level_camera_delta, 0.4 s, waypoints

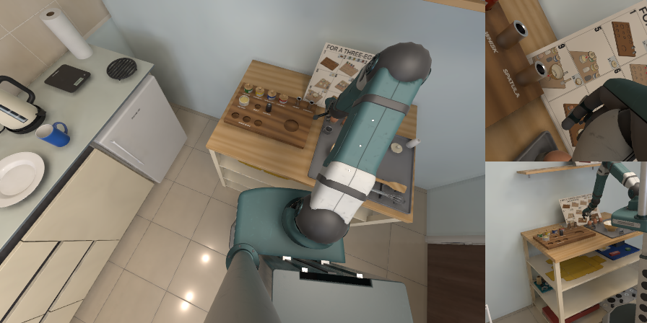R 438 768 589, 28 96 5, 12 -8 99, 32, tips 15 14 124, 16 79 126, 7 44 74. Base. Camera 1727, 0 92 39, 100 0 0

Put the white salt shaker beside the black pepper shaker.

R600500471498507488501t500500500i500501500m500500500 B500500500
